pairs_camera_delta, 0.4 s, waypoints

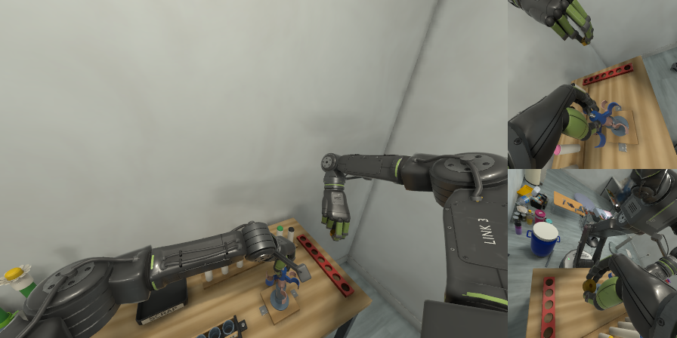R 268 205 554, 2 90 43, -19 43 -88, 22, tips 14 29 124, 24 65 125, 6 66 125, -10 43 56, -22 42 51. L 86 302 509, 0 90 43, -65 32 -69, 14, tips 15 -32 124, 24 -62 126, 6 -61 125, -10 -40 62, -21 -39 56. Base. Camera 670, 0 -90 -44

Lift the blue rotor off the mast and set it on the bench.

R: position x=+0 y=+0 z=+0 grip=-15 thumb thumb_x=+2 thumb_y=+20 thumb_z=-6 index index_x=-2 index_y=-10 index_z=-3 middle middle_x=+0 middle_y=-12 middle_z=-5 ring ring_x=+0 ring_y=-1 ring_z=+0 little little_x=+1 little_y=+0 little_z=+0 | L: position x=+1 y=-3 z=-1 grip=-14 thumb thumb_x=+2 thumb_y=-19 thumb_z=-6 index index_x=-2 index_y=+10 index_z=-3 middle middle_x=+0 middle_y=+9 middle_z=-4 ring ring_x=+0 ring_y=-1 ring_z=-5 little little_x=+0 little_y=-1 little_z=-4
